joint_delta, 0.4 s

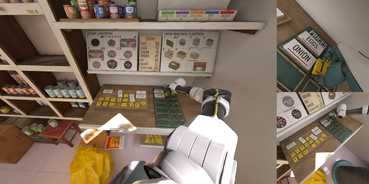R joints -22 78 70 69 -30 27, 335 -750 58, 1 0 -100, 80 -59 1, 25, tips 15 20 124, 15 74 125, 7 45 63, -10 43 55, -22 42 51. Torso joints 448. Base. Head -45 40. Camera 50 -68 660, 54 -54 -65, -71 -71 0

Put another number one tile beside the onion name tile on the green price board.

R536470473393454633485t501511498i501489498m500500500r500500500l500500500 B500500500
